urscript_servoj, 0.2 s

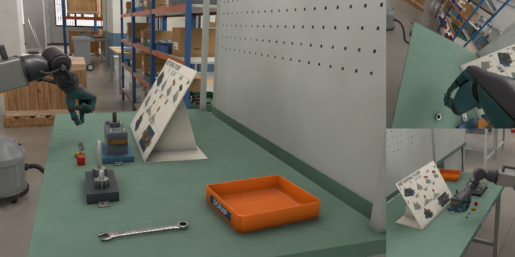R joints -39 102 91 18 -69 -31, 512 461 77, 0 0 -100, 38 93 0, 0, tips 15 38 121, 16 62 122, 7 32 70, -8 29 65, -17 31 57. Torso joints 513. Base. Camera 848 -760 388, 3 96 -26, 100 -2 3
servoj([-0.6781, 1.7734, 0.091, 0.3165, -1.2093, -0.5325])
rq_move(255)
set_thumb([0.015, 0.038, 0.121])
set_index([0.016, 0.062, 0.122])
set_middle([0.007, 0.032, 0.070])
set_ring([-0.008, 0.029, 0.065])
set_little([-0.017, 0.031, 0.057])
set_torso([0.513])
set_base([0.000, 0.000, 0.0000])

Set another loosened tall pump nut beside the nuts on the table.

servoj([-0.6765, 1.7027, 0.084, 0.3288, -1.1416, -0.5594])
rq_move(254)
set_thumb([0.017, 0.047, 0.117])
set_index([0.017, 0.054, 0.120])
set_middle([0.007, 0.032, 0.069])
set_ring([-0.008, 0.029, 0.064])
set_little([-0.017, 0.031, 0.058])
set_base([0.000, 0.000, -0.0001])
